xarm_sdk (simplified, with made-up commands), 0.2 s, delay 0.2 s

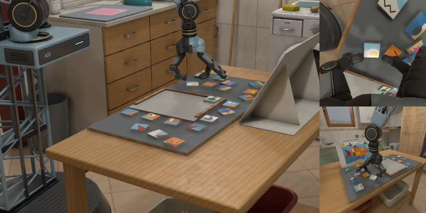R 613 290 44, 6 2 -100, 91 40 6, 47, tips 0 -36 158, 30 123 158, 0 34 160, -30 123 158. Camera 1407 -1544 667, -43 83 -35, 89 45 -3
arm.set_servo_cartesian([613.5, 290.1, 44.4, 176.3, 0.2, 113.6])
arm.set_gripper_position(263)
arm.move_thumb(0.0, -36.4, 158.3)
arm.move_index(30.3, 123.2, 158.4)
arm.move_middle(0.0, 34.1, 160.2)
arm.move_ring(-30.3, 123.3, 158.4)

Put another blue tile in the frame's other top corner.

arm.set_servo_cartesian([609.2, 294.7, 36.1, 176.2, 0.2, 112.5])
arm.set_gripper_position(265)
arm.move_thumb(0.0, -36.6, 158.4)
arm.move_index(30.3, 126.1, 155.3)
arm.move_middle(0.0, 34.2, 160.2)
arm.move_ring(-30.3, 124.6, 156.9)
